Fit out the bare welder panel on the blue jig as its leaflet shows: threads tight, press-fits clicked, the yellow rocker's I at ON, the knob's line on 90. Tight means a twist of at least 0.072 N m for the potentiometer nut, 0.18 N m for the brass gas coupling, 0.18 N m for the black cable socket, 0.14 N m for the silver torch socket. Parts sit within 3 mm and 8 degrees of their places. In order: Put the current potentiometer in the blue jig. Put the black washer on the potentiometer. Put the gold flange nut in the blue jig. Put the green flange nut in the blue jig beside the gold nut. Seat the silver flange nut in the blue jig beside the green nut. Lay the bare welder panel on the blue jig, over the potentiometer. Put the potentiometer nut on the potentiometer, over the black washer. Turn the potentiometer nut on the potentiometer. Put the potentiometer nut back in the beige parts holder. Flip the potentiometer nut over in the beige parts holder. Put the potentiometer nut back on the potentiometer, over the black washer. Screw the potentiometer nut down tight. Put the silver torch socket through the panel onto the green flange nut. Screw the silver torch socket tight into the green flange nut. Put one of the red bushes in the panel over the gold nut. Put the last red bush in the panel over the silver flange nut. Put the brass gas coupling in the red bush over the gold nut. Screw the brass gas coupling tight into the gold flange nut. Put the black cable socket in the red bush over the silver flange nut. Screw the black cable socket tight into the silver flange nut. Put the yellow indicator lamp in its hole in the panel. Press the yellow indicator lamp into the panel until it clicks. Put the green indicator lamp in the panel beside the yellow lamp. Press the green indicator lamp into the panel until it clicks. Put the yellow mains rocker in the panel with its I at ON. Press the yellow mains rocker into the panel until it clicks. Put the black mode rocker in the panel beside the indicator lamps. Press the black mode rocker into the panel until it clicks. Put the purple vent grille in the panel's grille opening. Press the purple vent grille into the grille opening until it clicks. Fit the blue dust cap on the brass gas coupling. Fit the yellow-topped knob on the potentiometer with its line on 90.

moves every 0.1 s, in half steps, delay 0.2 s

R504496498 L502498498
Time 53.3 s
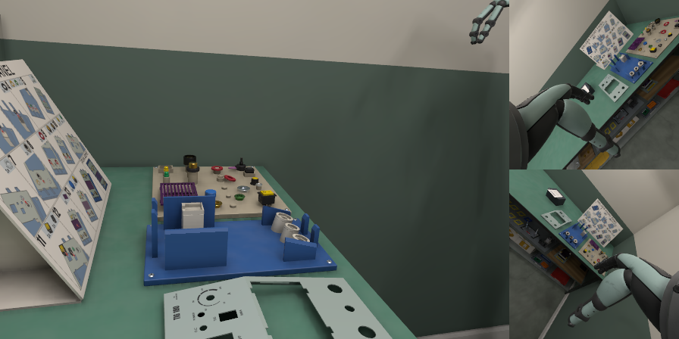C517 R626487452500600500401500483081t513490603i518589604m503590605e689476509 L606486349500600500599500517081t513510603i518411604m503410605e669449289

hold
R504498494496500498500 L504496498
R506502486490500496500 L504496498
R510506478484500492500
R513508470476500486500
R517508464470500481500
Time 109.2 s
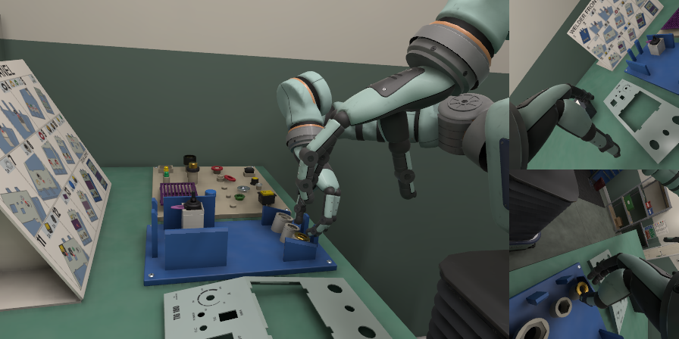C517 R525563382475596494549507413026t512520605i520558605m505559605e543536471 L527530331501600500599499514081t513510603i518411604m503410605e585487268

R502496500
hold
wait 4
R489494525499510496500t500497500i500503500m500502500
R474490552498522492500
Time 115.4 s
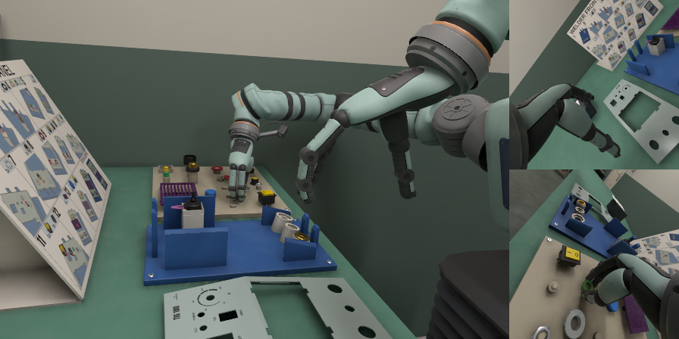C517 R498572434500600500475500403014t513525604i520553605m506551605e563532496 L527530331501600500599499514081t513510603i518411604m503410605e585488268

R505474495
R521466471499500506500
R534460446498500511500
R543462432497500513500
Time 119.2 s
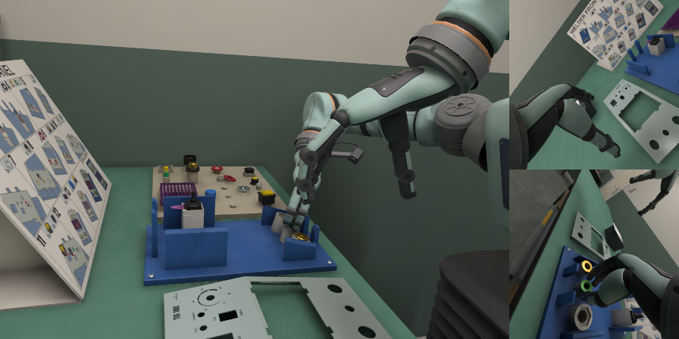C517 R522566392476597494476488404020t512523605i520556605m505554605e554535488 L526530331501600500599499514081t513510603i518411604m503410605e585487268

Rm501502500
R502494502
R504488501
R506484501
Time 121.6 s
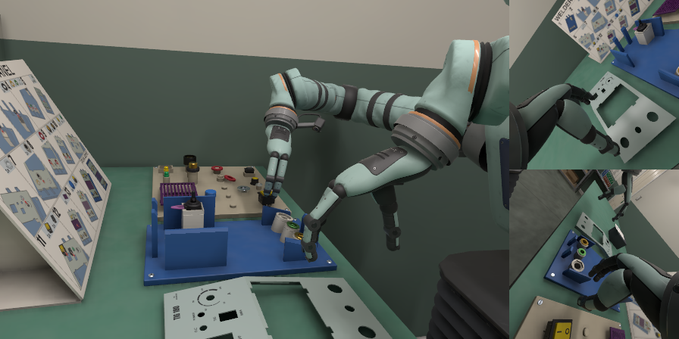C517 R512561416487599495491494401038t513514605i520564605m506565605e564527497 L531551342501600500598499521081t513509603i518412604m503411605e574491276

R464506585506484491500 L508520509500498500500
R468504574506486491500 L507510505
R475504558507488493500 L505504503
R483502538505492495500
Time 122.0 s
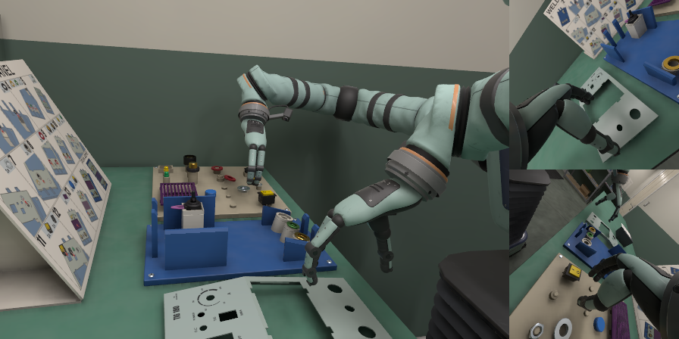C517 R503562436495600496503497400038t512514605i520564605m506565605e564528497 L532560346500600500597500524081t513509603i518412604m503411605e568493281

R490500522505496497500
R497498513
R499498506
R500496502
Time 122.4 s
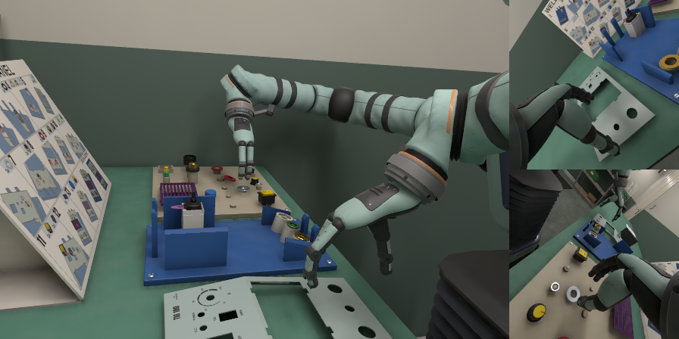C517 R499563445500600499510499400038t512514605i520564605m506565605e561529495 L533561346500600500597500524081t513509603i518412604m503411605e567493282

hold
hold
hold
hold
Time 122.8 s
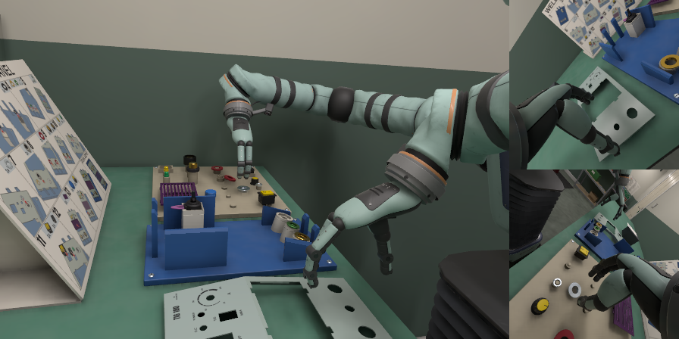C517 R498563447500600500510500400038t512514605i520564605m506565605e561529495 L533561346500600500597500524081t513509603i518412604m503411605e568493282

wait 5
R502498500500498500500
hold
hold
R508510498
R512526500
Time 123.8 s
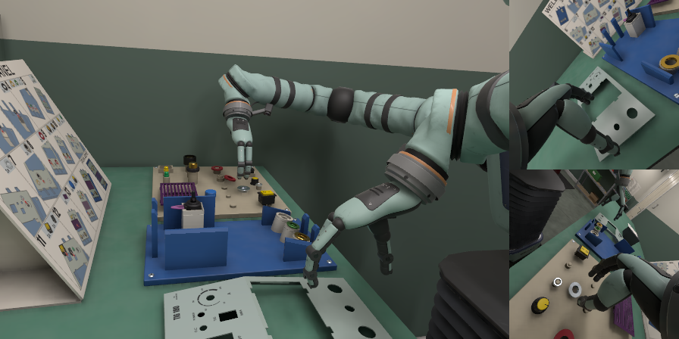C517 R498563447500600500511500401038t512514605i520564605m506565605e561529494 L533561346500600500597500524081t513509603i518412604m503411605e568493282

R510530500
R506524499
R504518497
R502514498
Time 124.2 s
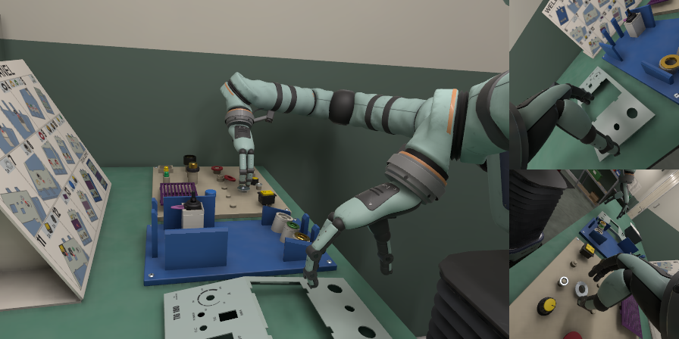C517 R500568447500600500511500401038t512514605i520564605m506565605e562531495 L533561346500600500597500524081t513509603i518412604m503411605e568493282

R502508500
R504504499
hold
hold
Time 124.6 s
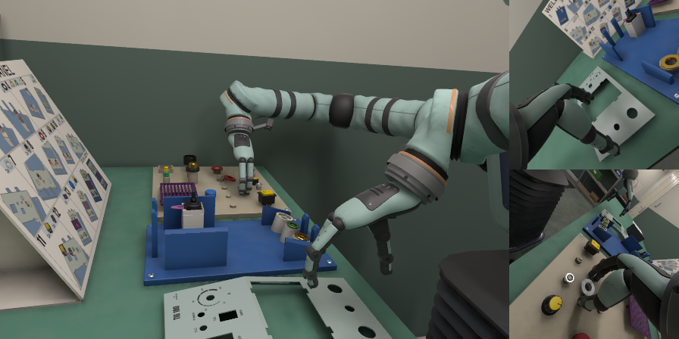C517 R500572447500600500511500401038t512514605i520564605m506565605e562532495 L533561346501600500597500524081t513509603i518412604m503411605e568493282

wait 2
Rt501505500i500496500m500497500
Rt501511500i500491500m500491500
Rt501513500i500488500m500488500
Rt501513500i500489500m500488500
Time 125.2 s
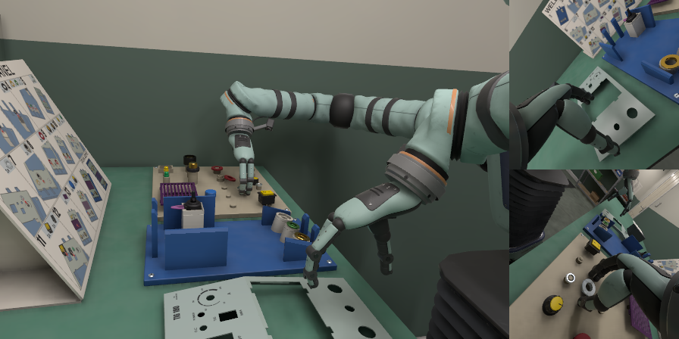C517 R500572447500600500511500401038t512514605i520564605m506565605e562533496 L533561346500600500597500524081t513509603i518412604m503411605e567493282

R502500498t501505499i500498500m500499500
Rt501510497i499499499m499499498
Rt501515495i499497498m499497497
Rt501514496
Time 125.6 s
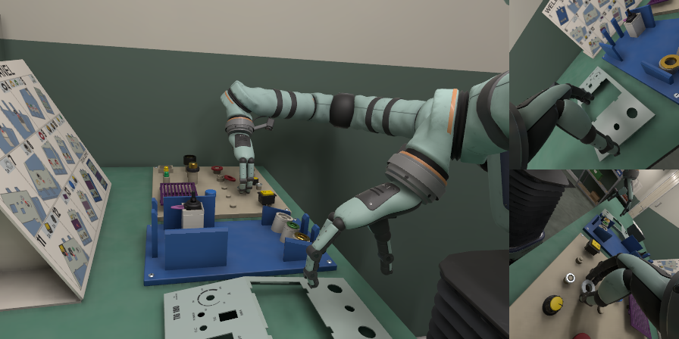C517 R500572447500600500511500401022t513520606i521554606m506555606e562532496 L533561346500600500597500524081t513509603i518412604m503411605e567493282

R502498498t501513496i499493498m500492497
R502492498
R502484498t500512497m500491498
R504476499t500509498i499495499m500493498
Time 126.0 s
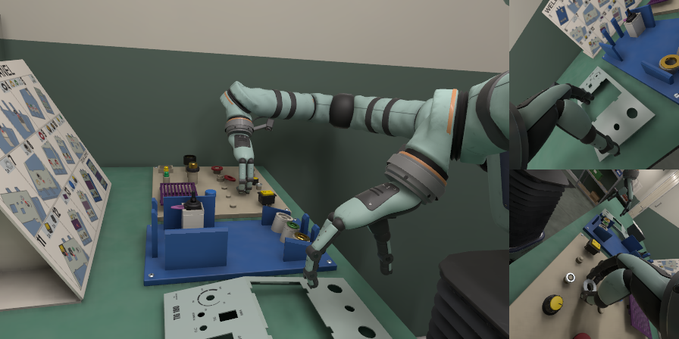C517 R500572447500600500511500401020t513523604i520556605m505557605e562533495 L533561346501600500597500524081t513509603i518412604m503411605e567493282

R507474493500504500500t500508498m500494498
R515470474496518503500t500509498i499496499
R524468456495530507500m500495498
R527472450493536507500t500511497
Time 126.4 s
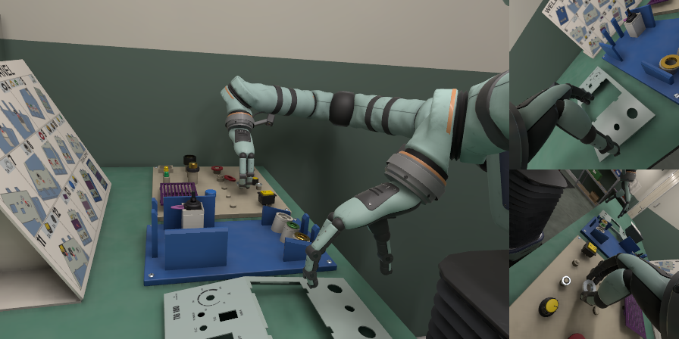C517 R500569447500600500510500401021t513522604i520555605m505556605e562531496 L533561346500600500597500524081t513509603i518412604m503411605e568493282

R528476445491536506500t500513497i500495499m500494498
R527480443491536508500t500514497m500493498
R527486443493536507500i499494499
R529488443491536508500t501513496
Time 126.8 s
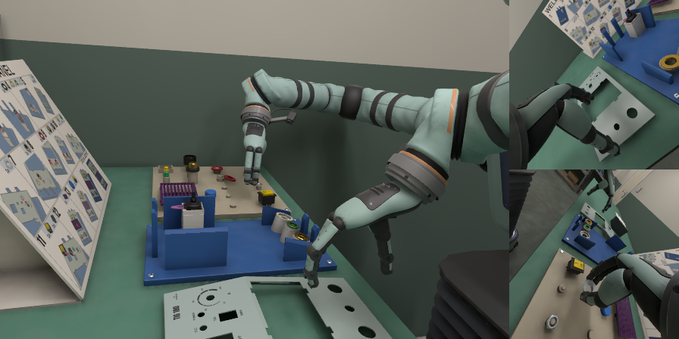C517 R505563436495600496484496401021t512522604i520554605m505556605e569527500 L533561346500600500597500524081t513509603i518412604m503411605e568493282

R529490443491536508500i499494498
R531492443491536508500
R531492441491536508500
R529494441491536506500
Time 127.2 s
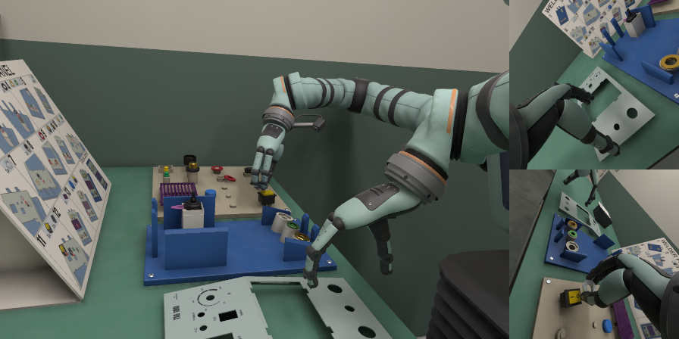C517 R510562424488599494458490410020t512523604i520554605m506557605e572522502 L533561346501600500597500524081t513509603i518412604m503411605e567493282

R529498443493536506500
R529502443493536507500
R526508448493534507500
R519510463493526506500
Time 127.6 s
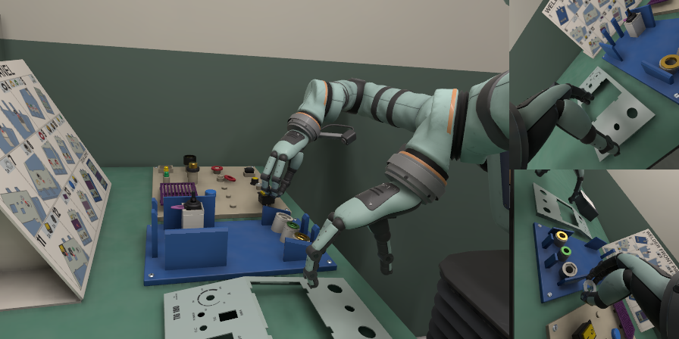C517 R516561411481598494436483425020t512523604i520554605m506557605e568524500 L533561346501600500597500524081t513509603i518412604m503411605e567493282

R512510477495518505500
R508508488498510502500
R505502493t502510498i499496499
Rt502509498i499497499m499494498
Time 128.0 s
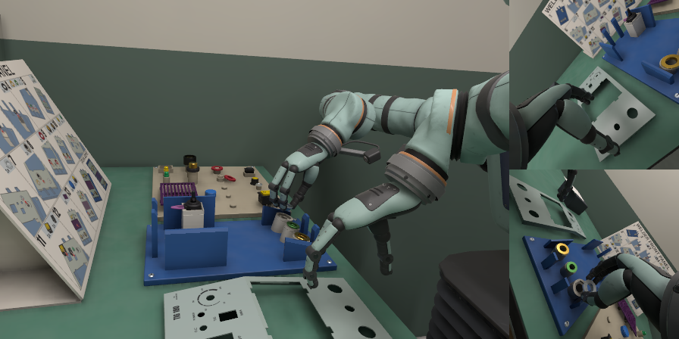C517 R520564403475597494423476441020t512523604i520554605m506557605e560531493 L533561346501600500597500524081t513509603i518412604m503411605e567493282

hold
Rt501510498
hold
hold
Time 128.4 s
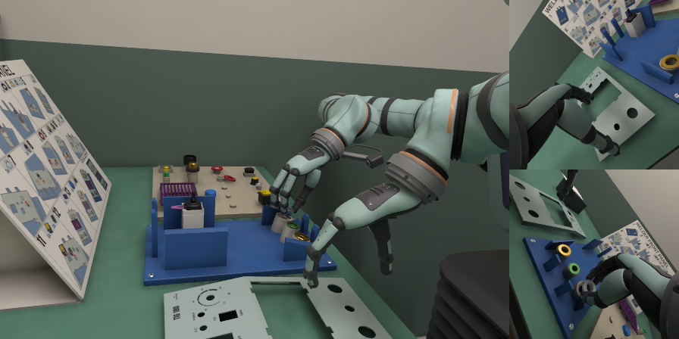C517 R520565402475597494422476442021t513522604i520554605m505556605e559532492 L533561346500600500597500524081t513509603i518412604m503411605e568493282

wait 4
Rt499509498
hold
hold
hold
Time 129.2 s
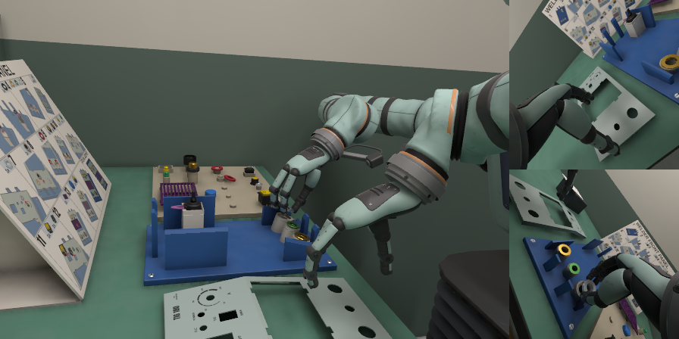C517 R520565402475597494422476442021t513522605i520554605m505556605e559532492 L533561346500600500597500524081t513509603i518412604m503411605e568493282

hold
R504502497498502502500
R505506497
R504504497500502502500
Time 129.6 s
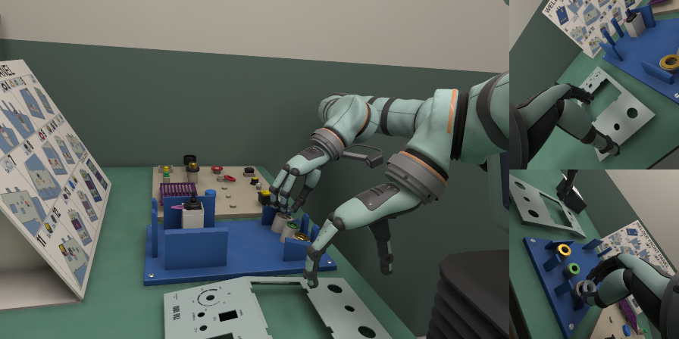C517 R520565402475597494422476442021t512522605i520554605m505556605e559532492 L533561346500600500597500524081t513509603i518412604m503411605e567493282

R502502500
R500502500
hold
hold
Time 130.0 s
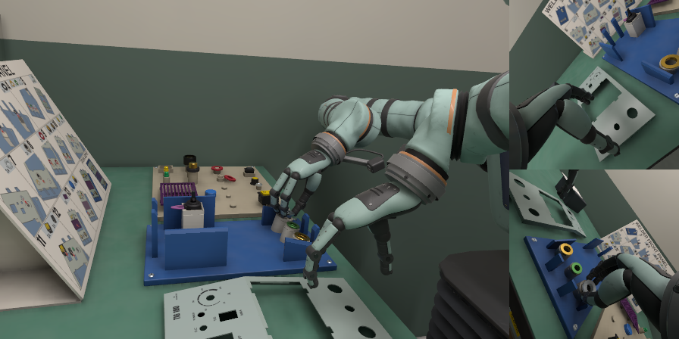C517 R520566402474596494422475443021t512522605i520554605m505556605e558534492 L533561346500600500597500524081t513509603i518412604m503411605e567493282

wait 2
Rt500506499i499498500m500496499
Rt500501500i500499500m500499500
Rt500499500i500501500m500501500
Rt500499500i500501500m500502500
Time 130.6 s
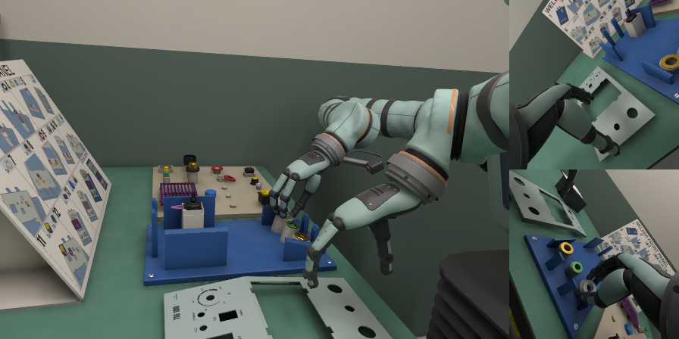C517 R520567402474596494422475443021t512522605i520554605m505556605e558534492 L533561346500600500597500524081t513509603i518412604m503411605e567493282

Rt500498500i500502500m500502500
Rt500498500i500503500m500503500
Rt500496500i500505500m500504500
Rt501497500i500505500
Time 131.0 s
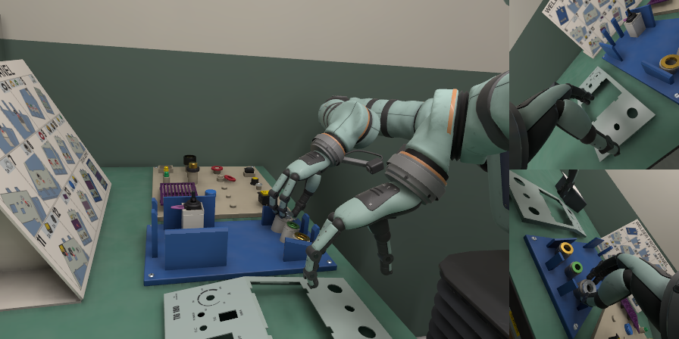C517 R520567402474596494422475443025t512520605i520556605m505558605e558534492 L533561346500600500597500524081t513509603i518412604m503411605e567493282

hold
hold
hold
R504492499
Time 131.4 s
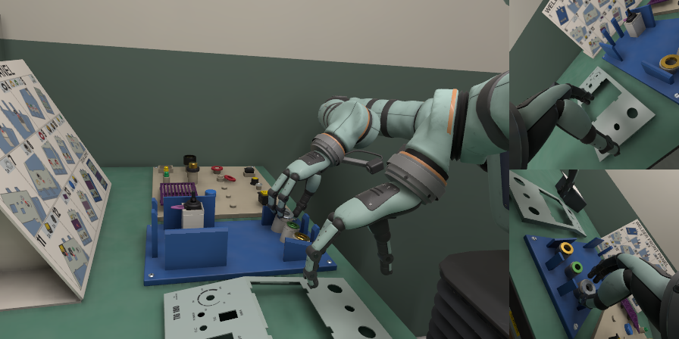C517 R520567402474596494422475443033t512517605i520561605m505562606e558534492 L533561346500600500597500524081t513509603i518412604m503411605e567493282

R506486499m501500500
R506482499
R506484501
R506486501
R504490499
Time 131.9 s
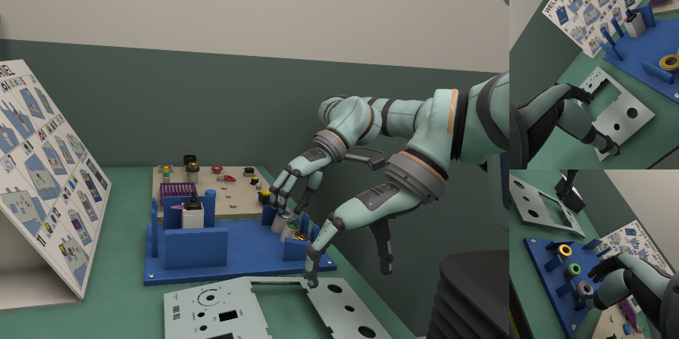C517 R521565402474596494422475443033t513516605i520562605m505562606e558533492 L533561346500600500597500524081t513509603i518412604m503411605e568493282

hold
hold
R502496500
hold
hold
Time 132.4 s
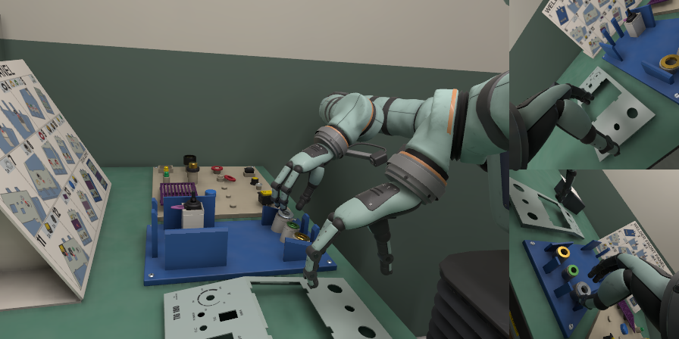C517 R521563402474596494422475443033t513516605i520562605m506562605e558532492 L533561346501600500597500524081t513509603i518412604m503411605e567493282

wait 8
Rt500503500i500498500m500497500
Rt500506500i500495500m500494500
Rt500506500
Rt500506500i500495500m500494500
Rt500502499i500499500m500498499
Rt500507498i500497499m499497498
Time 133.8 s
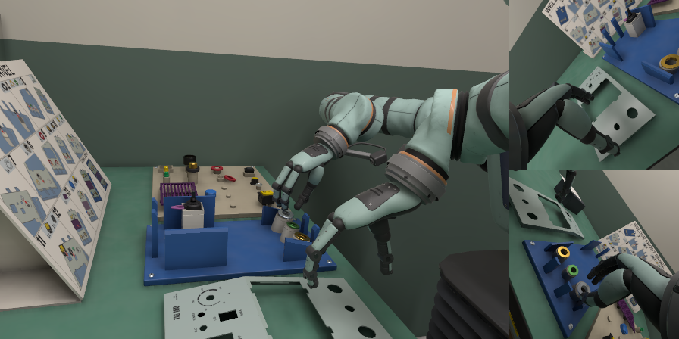C517 R521563402474596494422475443023t513522605i520557605m506557606e558532492 L533561346500600500597500524081t513509603i518412604m503411605e567493282

Rt500501500i500499500m500499500
R500500500t500505499i500497500m500497500
R498504500500500498500t501508498i499496499m500495499
R498506500t500499500i500499500m500500501
R500504500t500496501
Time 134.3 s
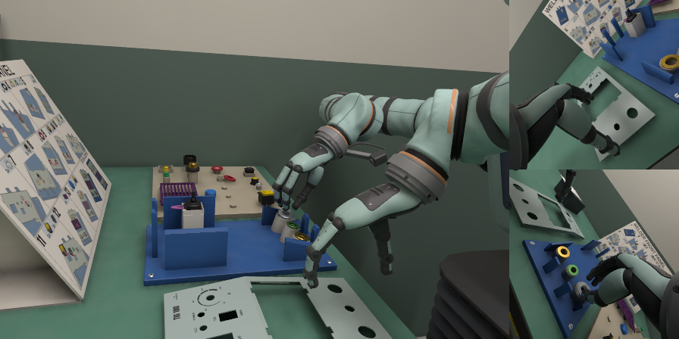C517 R521563402474596494422475443016t513526604i520555605m505554605e558532492 L533561346500600500597500524081t513509603i518412604m503411605e567493282

R500502498m500503501
hold
hold
Rt500498501
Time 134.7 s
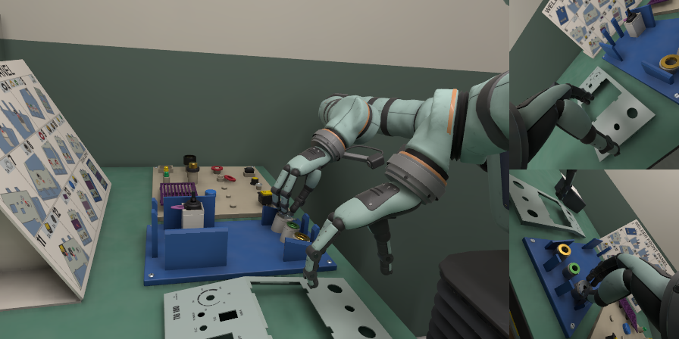C517 R520565402475596494422476443014t513526604i520553605m505553606e559533492 L533561346500600500597500524081t513509603i518412604m503411605e568493282

hold
Rt500497501
Rt500499500
R502498500500498500500
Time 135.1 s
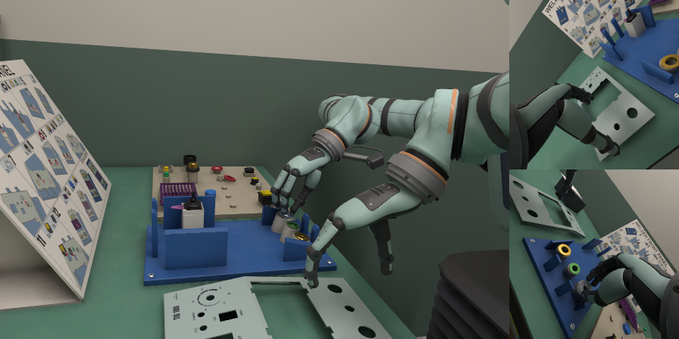C517 R520565402475597494422476443016t513525604i520553605m505554605e558533492 L533561346500600500597500524081t513509603i518412604m503411605e567493282

R502498500506480501500t500499500
R502498500513456503500
R502498500515442505500
R500498500515436505500
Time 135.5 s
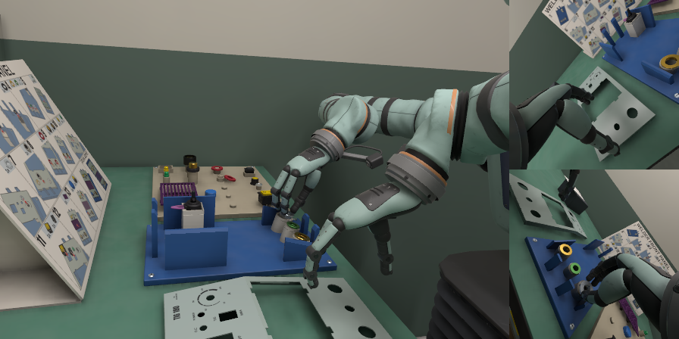C517 R520565402475597494426477437016t513525604i520553605m505554605e559532493 L533561346500600500597500524081t513509603i518412604m503411605e567493282

R500498500515436503500
R500498498517438503500
R500498498517436505500
R502498500515436505500
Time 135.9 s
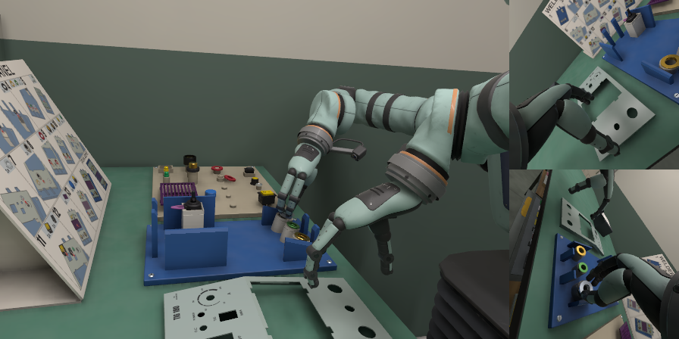C517 R520565402475597494462484409017t513524604i520554605m505554605e562528496 L533561346500600500597500524081t513509603i518412604m503411605e567493282

R502498500515436503500
R502498498517436503500
R500498498517436505500
R502498498517436505500t499500500
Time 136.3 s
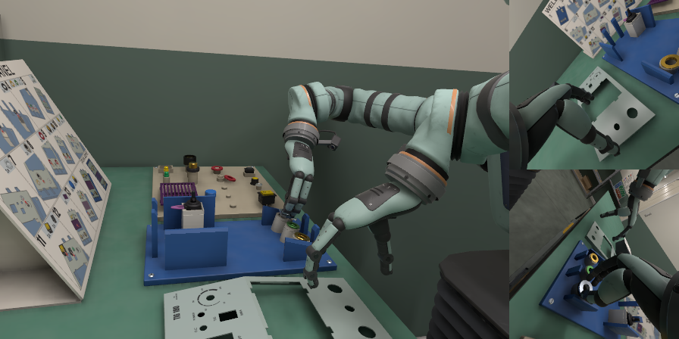C517 R520565402474596494503494400017t513524604i520554605m505554605e559528493 L533561346500600500597500524081t513509603i518412604m503411605e567493282

R502498500517438503500t499500500
R502498500517438503500
R504496499513456503500
Rt500501500
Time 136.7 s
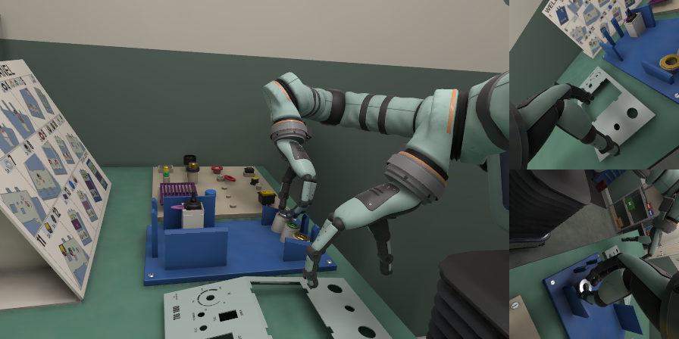C517 R520565402475597493555508417017t513524605i520554605m505554605e551530485 L533561346500600500597500524081t513509603i518412604m503411605e567493282

R502498500
R502498500500500500500
hold
hold
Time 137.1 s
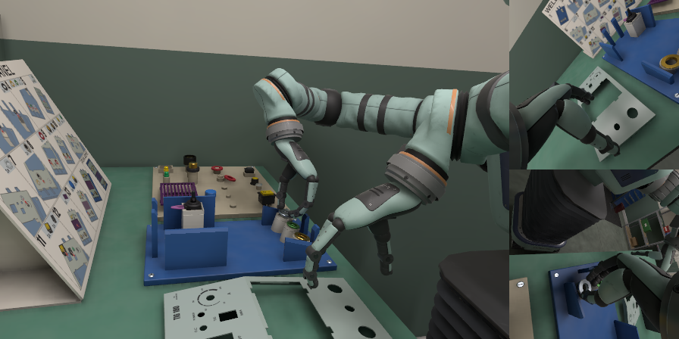C517 R520565402475596494570514429017t512525605i520554605m505554605e548529481 L533561346500600500597500524081t513509603i518412604m503411605e568493282

Rt501500500
R502496500t501494500i500505500m500505500
R504492499t501491500i500508500m500507500
R504488501
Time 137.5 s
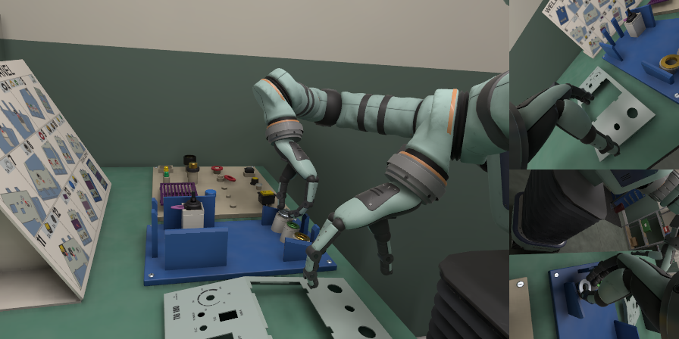C517 R520565402475597493570513429017t512525605i520554605m505554605e548530481 L533561346500600500597500524081t513509603i518412604m503411605e568493282

R506486501t500496500i500503500
R506486499t499500500
R504488499
hold
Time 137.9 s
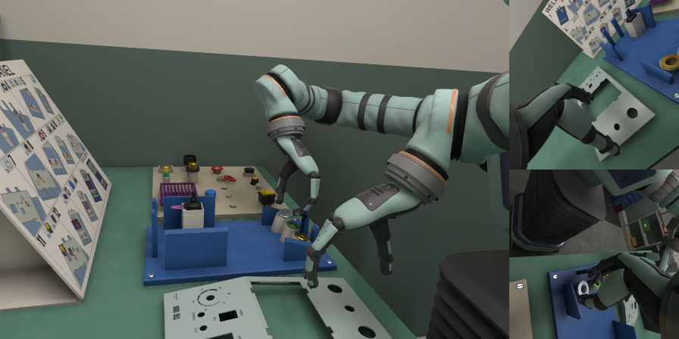C517 R521563402475597493570513429032t513517605i520561605m505561605e548529482 L533561346500600500597500524081t513509603i518412604m503411605e568493282

hold
hold
hold
R502496500
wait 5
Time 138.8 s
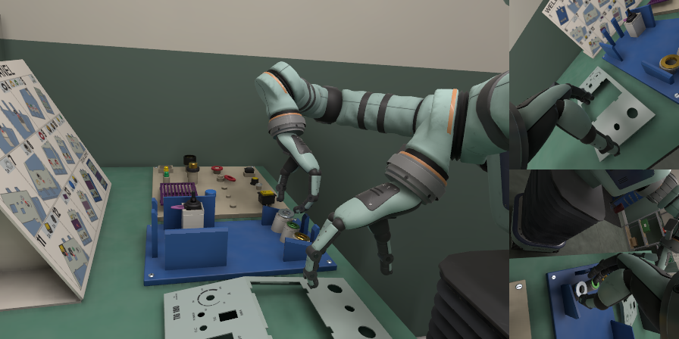C517 R521562402475597493570513429031t512518605i520561605m505561605e548528482 L533561346500600500597500524081t513509603i518412604m503411605e568493282

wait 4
Rt500502500i500499500m500498500
Rt500506500i500495500m500495500
hold
Rt500505500i500495500m500495500
Rt500502500i500499500m500499500
Rt501506498i500498499m500497499
R502498500t500501500i500499500m500499500
R502504502t500505499i500497500m500497499
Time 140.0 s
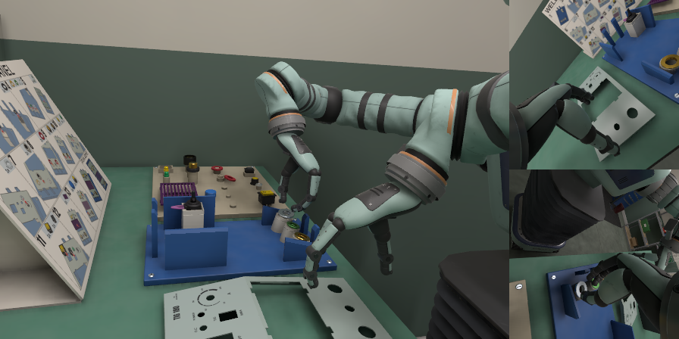C517 R521562402475597493570513429019t513524605i520556605m505555605e548528482 L533561346500600500597500524081t513509603i518412604m503411605e568493282

R500510502502500500500t501508498i499496499m500496499
R498510500t500499500i500499500m500500501
R500506498m500501501
R502502498
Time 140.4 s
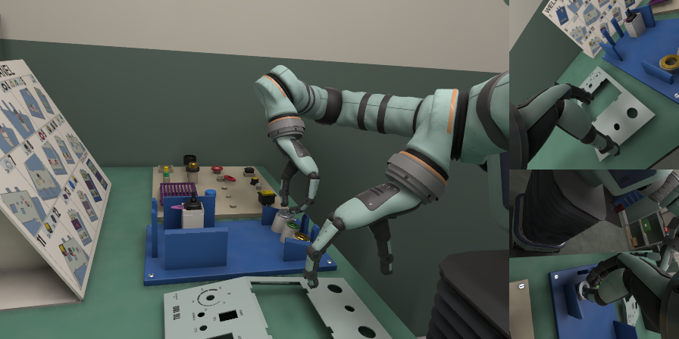C517 R521564402475597494570514430012t513529604i520553605m505553604e549529482 L533561346500600500597500524081t513509603i518412604m503411605e568493282

R500500498t500496501i500501501m500501500
hold
Ri500501501
hold
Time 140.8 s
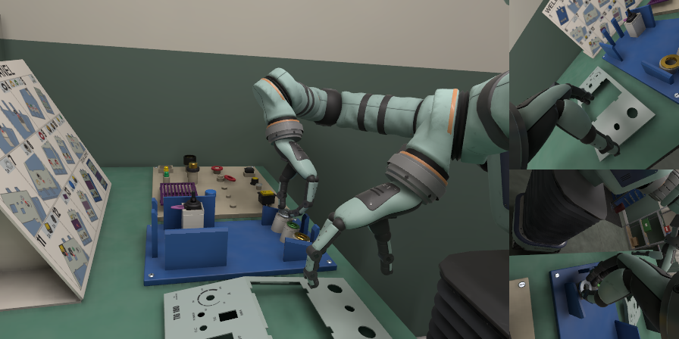C517 R520565402475597494570514430015t513525604i520553605m505554605e548529481 L533561346500600500597500524081t513509603i518412604m503411605e568493282

hold
Ri500502500
R502500498498508500500
R502500498491532498500
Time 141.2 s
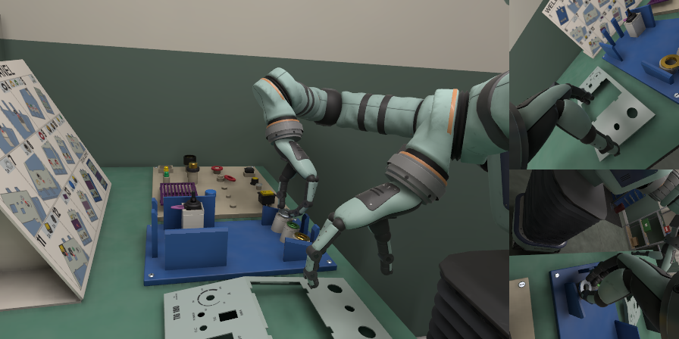C517 R520565402475597494570514430016t513525604i520553606m505554605e548529481 L533561346500600500597500524081t513509603i518412604m503411605e567493282

R500498500485554497500
R502496502483562497500
R502498502483562497500
R502498500483562497500e531488531
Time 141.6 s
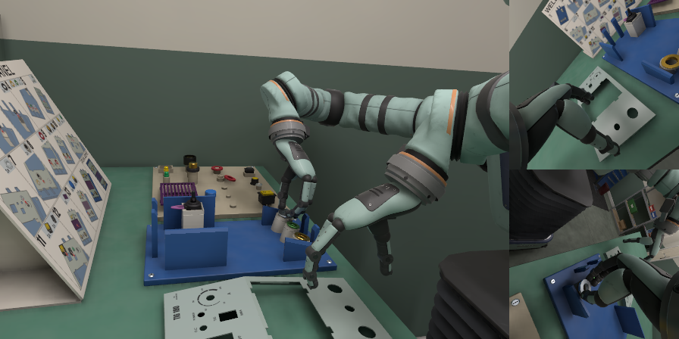C517 R520565402475597494547507412017t512525604i520555606m505554605e551530485 L533561346501600500597499524081t513509603i518412604m503411605e567493282

R502496500483562497500i500499500
R502496500483564497500
R502498500483564495500
R504498499483562497500
